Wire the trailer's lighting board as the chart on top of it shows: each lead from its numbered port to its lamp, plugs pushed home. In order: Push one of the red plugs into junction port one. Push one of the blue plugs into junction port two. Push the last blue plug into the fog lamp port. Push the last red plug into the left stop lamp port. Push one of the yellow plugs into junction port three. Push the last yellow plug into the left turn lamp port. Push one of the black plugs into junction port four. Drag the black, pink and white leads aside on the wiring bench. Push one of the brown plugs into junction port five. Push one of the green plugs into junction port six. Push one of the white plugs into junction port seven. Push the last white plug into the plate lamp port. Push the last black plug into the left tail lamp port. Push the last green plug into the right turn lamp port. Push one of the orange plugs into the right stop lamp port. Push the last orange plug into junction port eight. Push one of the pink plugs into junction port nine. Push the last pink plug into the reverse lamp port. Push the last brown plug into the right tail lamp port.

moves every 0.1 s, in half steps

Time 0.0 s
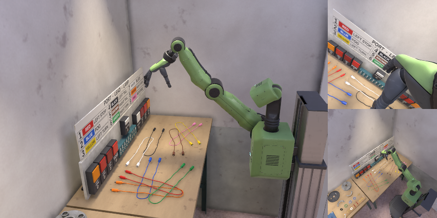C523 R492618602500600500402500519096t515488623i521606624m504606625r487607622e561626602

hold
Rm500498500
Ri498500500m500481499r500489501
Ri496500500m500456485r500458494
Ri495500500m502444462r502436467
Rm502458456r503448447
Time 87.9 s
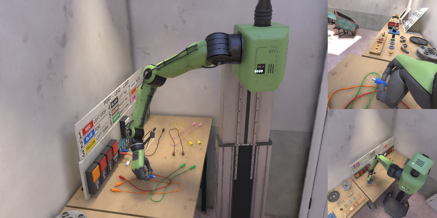C523 R479705529543590492470505405001t518534606i520557608m507544565r490542558e489599580

R492448408524498496500t501515492i502485491
R493460406528508504500t502517490i501484489m500501499r500501498
R495474414526520511500t503519488i501482487
R496486427520532517500t503521486i503481485
R495492440512544519500t503521487m500500499
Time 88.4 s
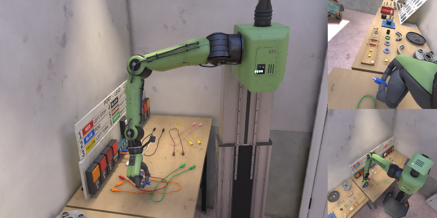C523 R477697507536593505452523415001t518534606i519556608m507545563r490543556e475583561

R493494451504552519500
R493494462498556518500
R494492472495554516500
R496492481494546513500
R497492486495536508500
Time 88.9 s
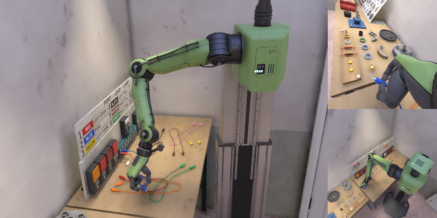C523 R474695498522597489416513447001t518535606i519556608m507545562r490543556e477588563

R498496492497520505500t502519488i504482486
Rt501515492i503485490m500500499r500500499
Rt501510495i502489493
Rt501509495i502490494
hold
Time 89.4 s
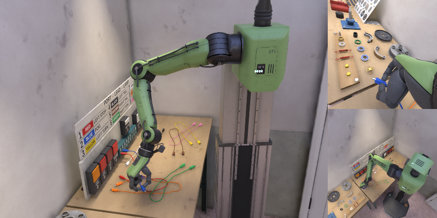C523 R474695497520597487413511452001t518534606i519556608m507545562r490543555e478590564

Rm500500501r500500501
hold
hold
B500500497
B501500488
B502500474
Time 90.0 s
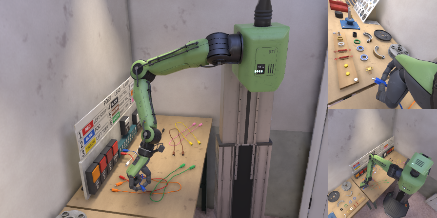C523 R473695499519597487413511453001t518534606i519556608m507545563r490543556e478590565

R499500502 B503500461
R498500503500502500500 B504500450
B505500440
B506500433
B506500428
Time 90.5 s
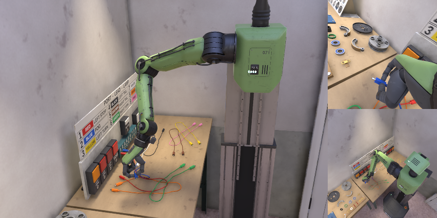C523 R464695523516597483405511472001t518534606i519556608m507545563r490543556e482590586

B506500426
R502500501 B506500426
B506500430
B505500435
B504500442
